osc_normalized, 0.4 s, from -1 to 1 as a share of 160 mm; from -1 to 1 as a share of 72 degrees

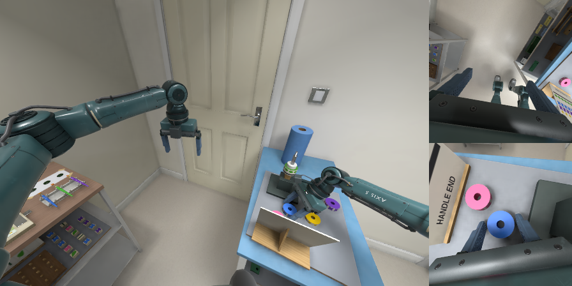R 503 -232 28, -7 47 -88, 99 14 -1, 60. L 523 201 256, 0 0 -100, 0 -100 0, 110. Base. Camera 117 15 569, 83 14 -55, 16 -99 0

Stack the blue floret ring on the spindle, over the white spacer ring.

[0.000, -0.002, 0.011, 0.000, 0.000, 0.000, 0.16, 0.000, 0.000, 0.000, 0.000, 0.000, 0.000, -1.00, 0.000, 0.000, 0.000]
